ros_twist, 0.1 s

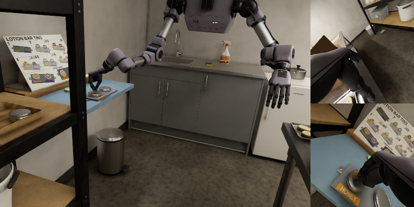R 571 -455 55, 3 -9 -100, 25 -96 10, 0, tips 16 40 124, 21 50 124, 5 48 124, -12 43 56, -28 40 51. L 473 425 138, 0 0 -100, -100 0 0, 96, tips 15 12 123, 26 -105 124, 5 -106 125, -16 -106 122, -40 -102 103. Base. Camera 1556 363 424, -86 -39 -33, -43 90 7

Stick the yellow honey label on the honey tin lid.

right_twist: {linear: {x: 0.004, y: 0.000, z: -0.016}, angular: {x: 0.41, y: 0.12, z: 0.00}}
right_gripper: {position: 0.000}
right_thumb: {thumb_x: 0.000, thumb_y: 0.000, thumb_z: 0.000}
right_index: {index_x: 0.000, index_y: 0.000, index_z: 0.000}
right_middle: {middle_x: 0.000, middle_y: 0.000, middle_z: 0.000}
right_ring: {ring_x: 0.000, ring_y: 0.000, ring_z: 0.000}
right_little: {little_x: 0.000, little_y: 0.000, little_z: 0.000}
left_twist: {linear: {x: 0.000, y: 0.000, z: 0.000}, angular: {x: 0.00, y: 0.00, z: 0.00}}
left_gripper: {position: 0.096}
left_thumb: {thumb_x: 0.000, thumb_y: 0.000, thumb_z: 0.000}
left_index: {index_x: 0.000, index_y: 0.000, index_z: 0.000}
left_middle: {middle_x: 0.000, middle_y: 0.000, middle_z: 0.000}
left_ring: {ring_x: 0.000, ring_y: 0.000, ring_z: 0.000}
left_little: {little_x: 0.000, little_y: 0.000, little_z: 0.000}
cmd_vel: {linear: {x: 0.000, y: 0.000}, angular: {z: 0.00}}
